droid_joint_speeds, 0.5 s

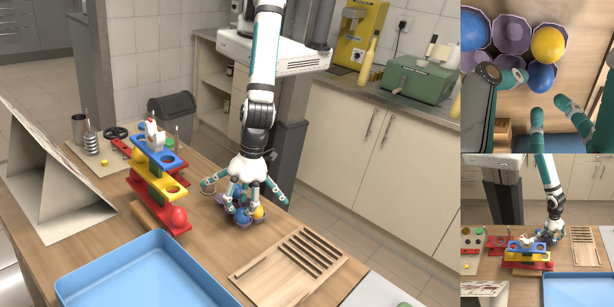R joints -53 55 95 -6 24 13, 412 456 73, 10 6 -99, 69 71 11, 45, tips 0 -31 147, 113 -37 129, 18 24 147, -18 25 147, -113 -36 129. Torso joints 880. Base. Camera 876 994 657, -52 -68 -52, -83 56 9

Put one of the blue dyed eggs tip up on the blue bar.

[-0.02, 0.13, -0.08, -0.02, -0.05, 0.04, 0.77, 0.000, 0.010, 0.000, 0.000, 0.000, 0.000, -0.009, -0.011, 0.000, 0.008, -0.010, 0.000, 0.000, 0.000, 0.000, 0.000, 0.000, 0.000, 0.000]
